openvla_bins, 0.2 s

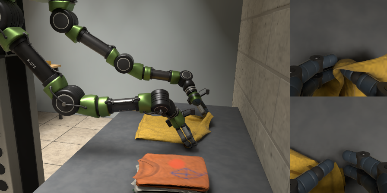R 194 187 1008, 55 83 10, -20 25 -95, 12, tips 0 -15 145, 12 14 147, -12 14 147. L 329 107 1304, 55 83 10, -20 25 -95, 4, tips 0 11 145, 12 -10 146, -12 -11 146. Base. Camera 1268, 1 -97 -26

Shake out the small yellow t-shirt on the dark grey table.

128 128 128 128 128 128 34 128 128 128 128 128 128 128 128 128 128 128 128 128 128 128 37 128 130 128 128 126 128 128 127 128 128 128 128
